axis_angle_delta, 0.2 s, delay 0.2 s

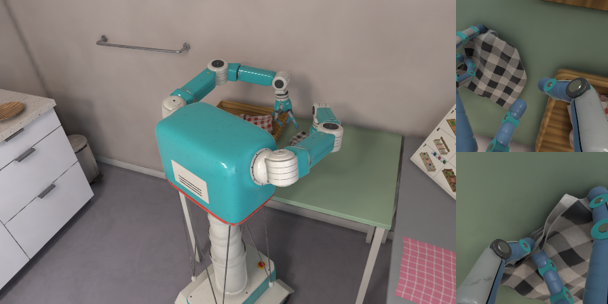R 579 -75 15, 0 6 -100, 7 100 6, 0, tips 0 -5 123, 76 0 122, 0 7 121, -75 0 122. L 499 58 145, -1 -11 -99, -97 24 -2, 22, tips 0 18 123, 96 0 108, 0 -18 124, -92 0 112. Base. Camera -613 -785 1095, 51 59 -62, 70 -71 -9

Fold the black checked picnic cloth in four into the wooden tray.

right position: 0.6 -1.6 1.1; rotation: -0.46 0.04 0.89 1.1; thumb: 0.0 1.7 -1.2; index: -0.1 0.0 0.0; middle: 0.0 -2.1 -1.5; ring: 0.0 0.0 0.0
left position: 0.0 0.0 0.0; gripper: 2.2; thumb: 0.0 0.1 0.0; index: 0.0 0.0 0.0; middle: 0.0 0.0 0.0; ring: -0.4 0.0 -0.4
base: 0.0 0.0 0.0
